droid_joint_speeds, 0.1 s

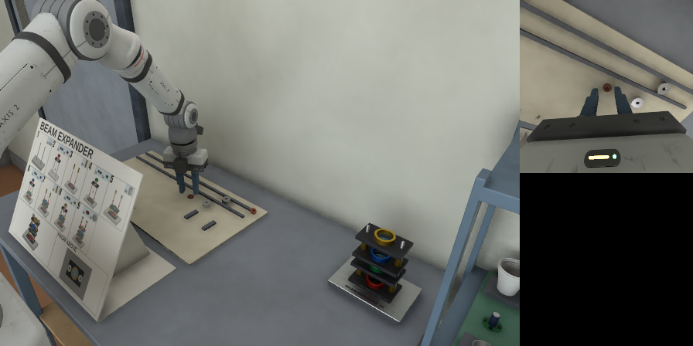R joints -18 57 81 0 42 -11, 658 199 36, 0 0 -100, 49 -87 0, 29. Torso joints 558. Base. Camera 93 -557 629, 65 57 -51, 66 -75 0

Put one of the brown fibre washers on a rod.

[0.00, 0.07, -0.03, 0.00, -0.05, 0.00, 0.73, 0.000, 0.000, 0.000, 0.00]
